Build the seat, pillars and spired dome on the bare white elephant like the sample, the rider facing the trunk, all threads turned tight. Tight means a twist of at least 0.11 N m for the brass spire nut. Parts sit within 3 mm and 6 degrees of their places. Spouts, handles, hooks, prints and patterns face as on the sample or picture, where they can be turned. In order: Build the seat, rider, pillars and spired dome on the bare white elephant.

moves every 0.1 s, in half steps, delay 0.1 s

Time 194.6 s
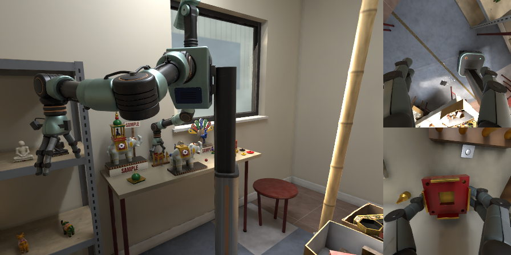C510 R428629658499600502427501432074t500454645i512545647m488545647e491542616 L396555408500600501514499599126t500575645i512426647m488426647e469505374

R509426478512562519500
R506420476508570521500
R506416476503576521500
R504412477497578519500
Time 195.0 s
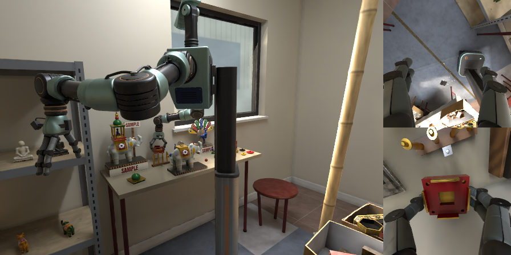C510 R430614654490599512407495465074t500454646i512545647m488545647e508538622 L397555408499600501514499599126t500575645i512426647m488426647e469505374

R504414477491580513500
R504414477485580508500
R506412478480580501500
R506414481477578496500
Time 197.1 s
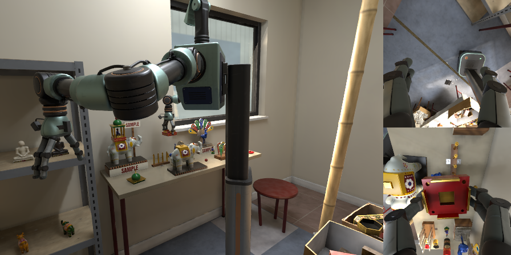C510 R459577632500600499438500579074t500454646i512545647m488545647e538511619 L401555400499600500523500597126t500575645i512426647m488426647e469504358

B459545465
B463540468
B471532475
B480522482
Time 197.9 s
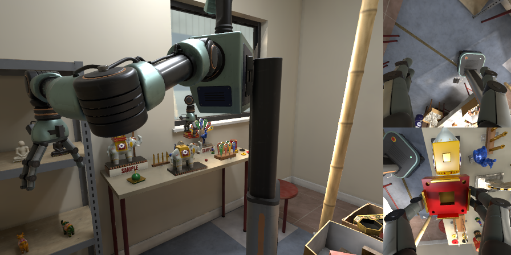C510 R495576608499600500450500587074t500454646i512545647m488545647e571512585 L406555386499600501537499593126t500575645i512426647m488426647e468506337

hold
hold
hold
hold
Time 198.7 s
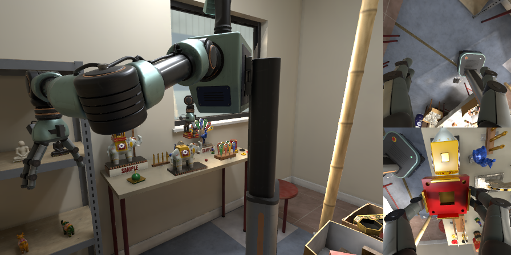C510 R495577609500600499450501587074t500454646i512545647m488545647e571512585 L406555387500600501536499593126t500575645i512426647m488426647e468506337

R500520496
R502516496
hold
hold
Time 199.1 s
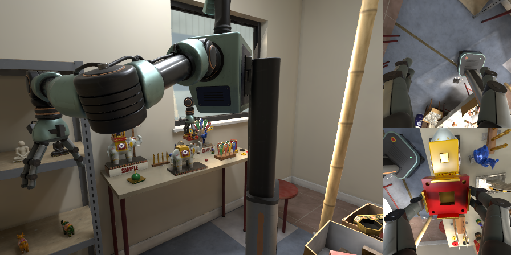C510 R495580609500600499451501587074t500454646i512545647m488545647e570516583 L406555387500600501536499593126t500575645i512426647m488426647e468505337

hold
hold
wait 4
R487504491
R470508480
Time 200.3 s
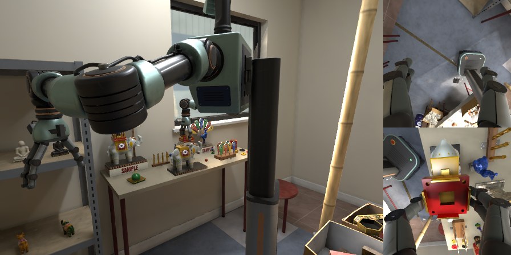C510 R486583604500600500450500587074t500454646i512545647m488545647e561530577 L406555387500600501536500593126t500575645i512426647m488426647e468505337

R468520479503498499500
R488522489
R499518497
R503512499
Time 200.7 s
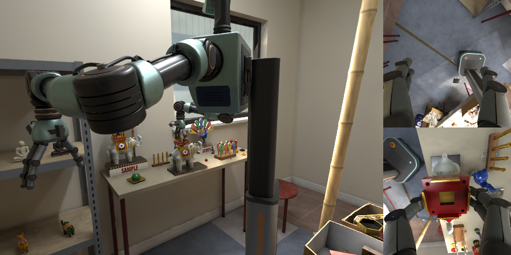C510 R479586599500600501449499586074t500454646i512545647m488545647e553539570 L405555387500600501536499593126t500575645i512426647m488426647e468505337

R503510499499500502500
R503510499
R502510501
R502510501
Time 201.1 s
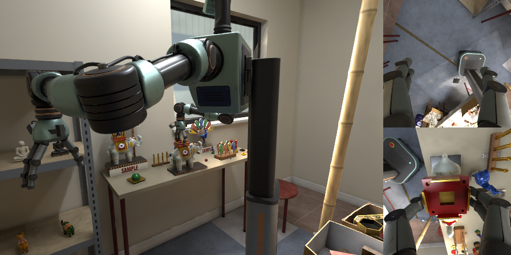C510 R479589599500600501449499586074t500454646i512545647m488545647e553540569 L406555387500600501536499593126t500575645i512426647m488426647e468505337

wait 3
R501502498t500512499i500491499m500490499
Rt500500499i500500501m500500501
Rt500499500i500501500m500501500
Rt500498500i500502500m500502500
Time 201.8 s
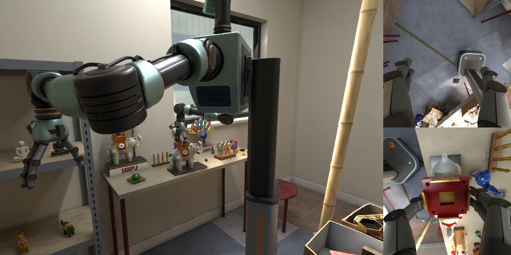C510 R479590600500600501449499586076t500453645i512545647m488546647e552540569 L406555387500600501536499593126t500575645i512426647m488426647e468505337

Rt500497501i500503500m500503500
Rt500494500i500507500m500506500
Rt500495500i500506500
Rt500497500
hold
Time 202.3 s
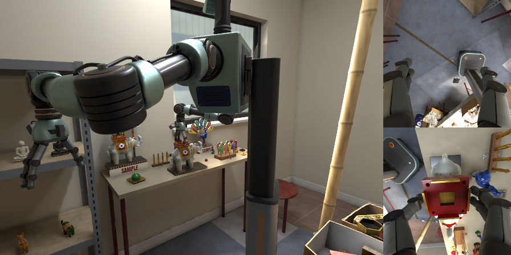C510 R479590599500600501449499586088t500447645i512552647m488552647e552540569 L406555387500600501536499593126t500575645i512426647m488426647e468505337

hold
R503490499
R503472499
R502462501
R502464501
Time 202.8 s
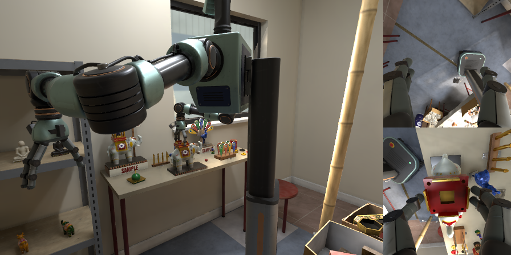C510 R479587599500600501449499586090t500445646i512553647m488553647e553539570 L406555387500600501536499593126t500575645i512426647m488426647e468505337

R503476499
hold
R503498499
hold
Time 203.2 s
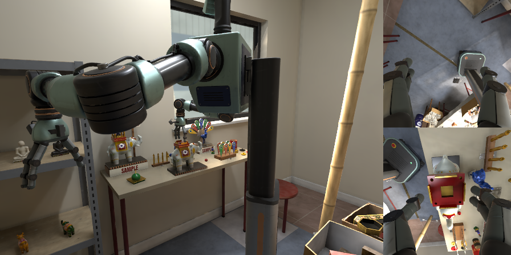C510 R479582599500600501449499586090t500445646i512553647m488553647e553537572 L406555387500600501536499593126t500575645i512426647m488426647e468505337

hold
R502488501t500511500i500492500m500492500
R502474501t500515500i500489500m500489500
R503470499t500512500i500489500m500489500
R503478499i500488500m500488500
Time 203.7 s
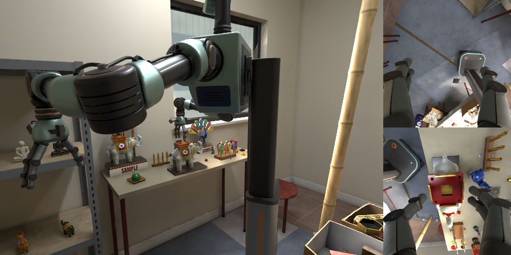C510 R479579600500600501449499586076t500454646i512547647m488547647e553536573 L406555387500600501536499593126t500575645i512426647m488426647e468505337

R501488498i500488500m500488500
Rt500503500i500489500m500489500
Rt500510500i500495500m500495500
Rt500503499
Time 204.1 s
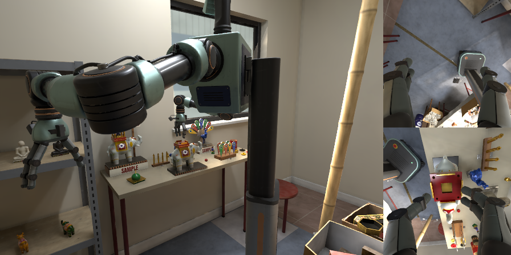C510 R479576599499600501449499586056t500460646i512534647m488533647e553535574 L406555387500600501536499593126t500575645i512426647m488426647e468505337

Rt500511498i500491498m500491498
Rt500502500i500498500m500498500 B501499500
Rt500509499i500493499m500493499 B506494496
Rt500500501i500503501m500503501 B515486491
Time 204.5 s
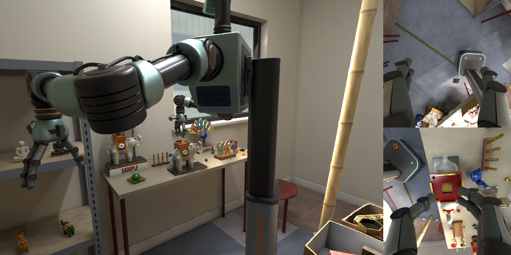C510 R479576599500600501449499586041t500469645i512527646m488527646e553535574 L406555387500600501536499593126t500575645i512426647m488426647e468505337

Rm500503500 B526476485
B536467480
R497510514t500498500 B543460475
Rt500499500 B547456472
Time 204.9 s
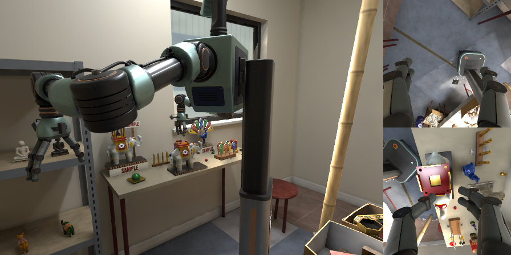C510 R480575612499600501452499588042t500470646i512529647m488529646e552535585 L399555402499600502540499592126t500575645i512426647m488426647e458506351

B548454471
B546456473
B542460475
B535467479
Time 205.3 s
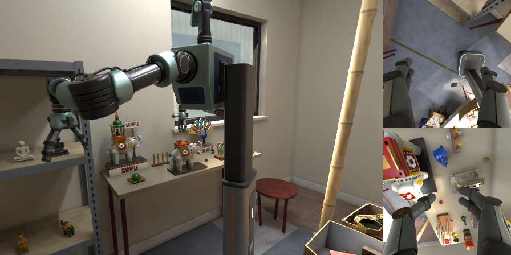C510 R481577643500600500460500591044t500469646i512530647m488530646e552534608 L383555441500600500547500588126t500575645i512426647m488426647e439505382

B527475483
B517484489
B507493495
hold
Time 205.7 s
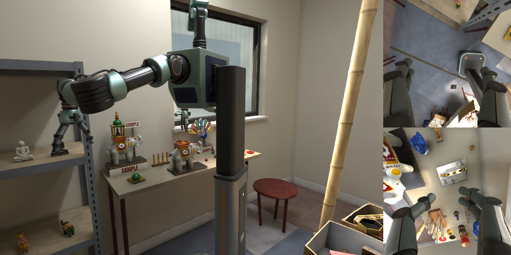C510 R484576661500600500464500593044t500469646i512530647m488530646e554534623 L376555463500600500552500586126t500575645i512426647m488426647e429504402

hold
hold
hold
hold
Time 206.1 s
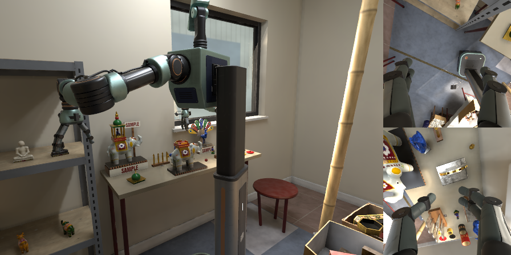C510 R485575659499600501464499593044t500469646i512530647m488530646e553534623 L377555462500600501552499586126t500575645i512426647m488426647e429505403

hold
hold
hold
hold
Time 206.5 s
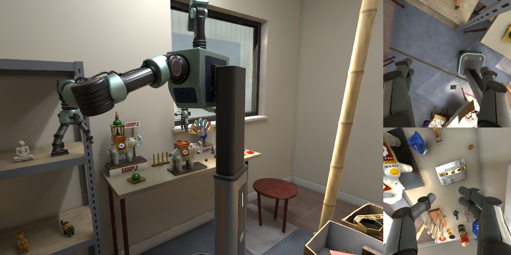C510 R484576661500600500464500593044t500469646i512530647m488530646e553535623 L376555463500600501552499586126t500575645i512426647m488426647e429506403

R503502497502498501500
R506512500507488498500
R512522502515476494500
R527532507521462492500
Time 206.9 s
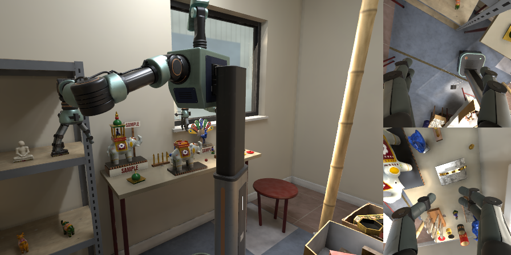C510 R485577660500600502461498592044t500469646i512530647m488530646e554535622 L376555463500600501552499586126t500575645i512426647m488426647e429505403

R546538515522454490500
R569544527520450490500
R584546539516452489500
R594552546512454489500
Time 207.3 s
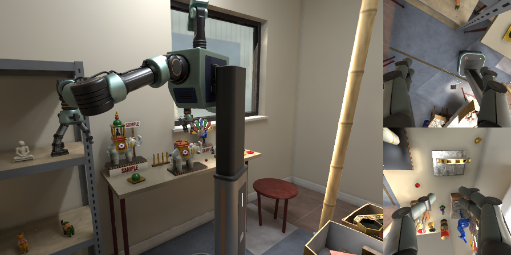C510 R493584664503598517436489576044t500469646i512530647m488530646e563533620 L376555463500600501552499586126t500575645i512426647m488426647e429505403

R593552550505460491500
R594554552501464490500
R594552554501466492500
R592552554498470493500
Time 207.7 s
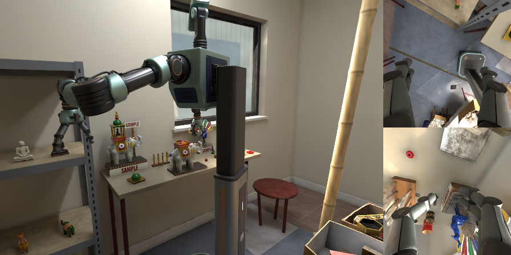C510 R512594674505597524415491553044t500469646i512530647m488530646e577517625 L376555463500600501552499586126t500575645i512426647m488426647e429506403

R592552554498472493500
R593552556496474494500
R589550555496474494500
R579546547496478494500
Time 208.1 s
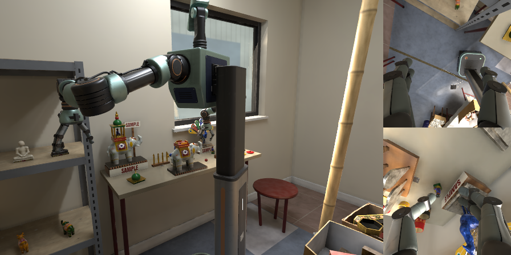C510 R531605685504597523406496534044t500469646i512530647m488530646e581511626 L376555463500600501552499586126t500575645i512426647m488426647e429506403

R561538537497482497500
R537532523499488497500
R516526508
R504516499
